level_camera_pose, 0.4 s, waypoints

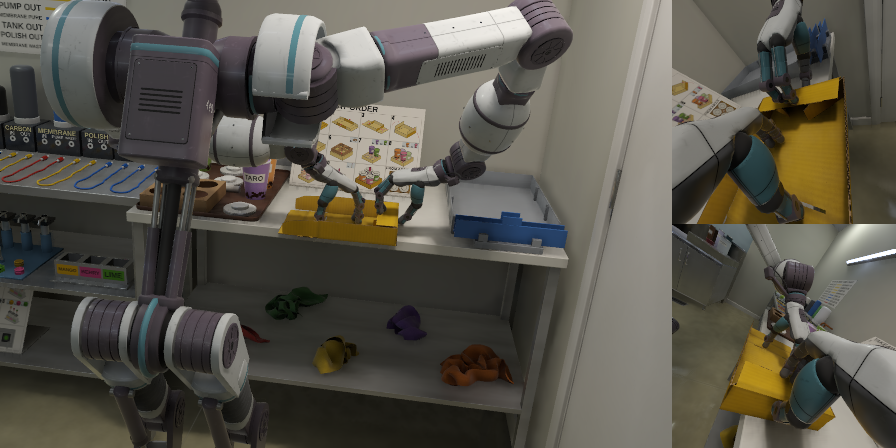R 193 590 1664, -29 95 11, -89 -31 34, 41, tips 21 28 153, 30 91 154, 6 90 152. L 48 632 1696, 0 100 1, -87 1 -50, 102, tips 20 2 153, 30 -119 155, 5 -121 153. Base. Camera 1452, 2 35 93, 100 -6 0
R548648666471595511411469534041t500500500i500500500m500500500 L512658674500600501413501450102t500500500i500500500m500500500 B500500500

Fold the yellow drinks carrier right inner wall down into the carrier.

R552647664461589521422455544038t500502500i500499500m500499502 L512661674500600501413501450102t501501500m500502501
